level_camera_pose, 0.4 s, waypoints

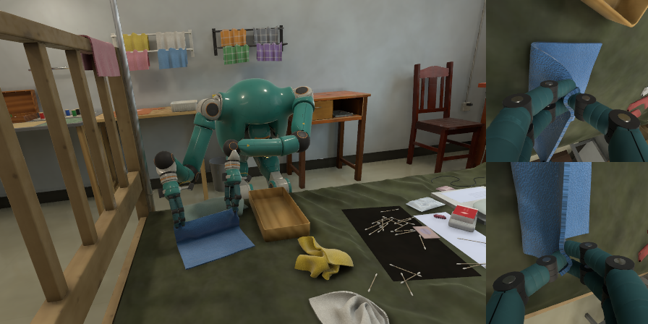R -256 494 838, 23 83 -51, 35 -56 -75, 0, tips 0 -7 146, 12 3 147, -12 4 147. L -67 494 921, -2 85 -53, 49 -45 -74, 0, tips 0 5 145, 12 1 145, -12 -2 147. Base. Camera 597, -2 32 95, 100 6 0
R436624459523583449535444425000t500500500i500500500m500500500 L483623480498585447549455426000t500500500i500500500m500500500 B500500500

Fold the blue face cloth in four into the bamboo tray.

R440624451519589459539455420000t500530480i500476486m500474485 L487624472494587451550460423000t500473482i500519488m500525485
